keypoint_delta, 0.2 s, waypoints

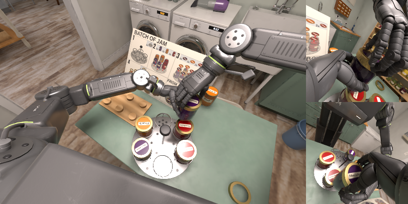R 127 357 251, 0 100 0, -88 0 -47, 66, tips 13 -2 105, 18 75 105, 3 77 106, -10 72 102, -23 73 92. L 126 412 262, 50 34 -80, -85 0 -53, 67, tips 12 2 104, 17 -77 105, 3 -77 105, -11 -76 102, -23 -72 92. Base. Camera 601, 0 82 57, 100 0 0

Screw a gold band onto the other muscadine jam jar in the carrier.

R498499502490500432511500567t502543495i498471495m500489499r501493499 L500499498516500510486500492t504451490i499526498m500514498r501506500l500499500 B500499500
